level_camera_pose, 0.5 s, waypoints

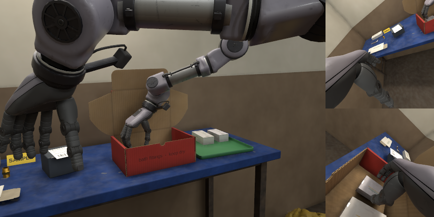R -104 291 942, 0 100 0, -90 0 -44, 51, tips 15 13 124, 23 79 126, 5 78 126, -14 79 122, -34 73 110. L -174 134 388, 0 100 0, 79 0 -61, 96, tips 15 12 123, 26 -105 124, 5 -106 125, -16 -106 122, -40 -102 103. Base. Camera 367, 0 16 99, 100 3 0
R474573485500600500410500456051t500500500i500500500m500500500r500500500l500500500 L456533347500600500579500439096t500500500i500500500m500500500r500500500l500500500 B500500500

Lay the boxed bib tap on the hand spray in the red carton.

R495558494500600500410500457067t500493500i501509500m500509500r499509500l497514500 L457533347
